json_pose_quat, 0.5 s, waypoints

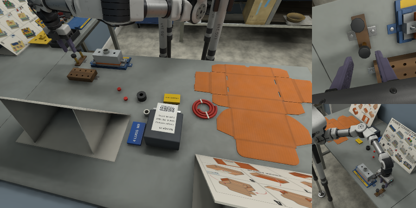R 405 -601 95, -1 1 -100, 2 100 1, 42. Base. Camera 996 -5 524, -57 -16 -81, -18 98 -7
{"arm": {"position": [0.405, -0.601, 0.095], "rotation": [0.003, -0.009, -1.000, -0.003], "gripper": 0.042}, "base": [0.000, 0.000, 0.000]}

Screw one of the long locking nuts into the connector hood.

{"arm": {"position": [0.405, -0.599, 0.062], "rotation": [0.003, -0.009, -1.000, -0.004]}}
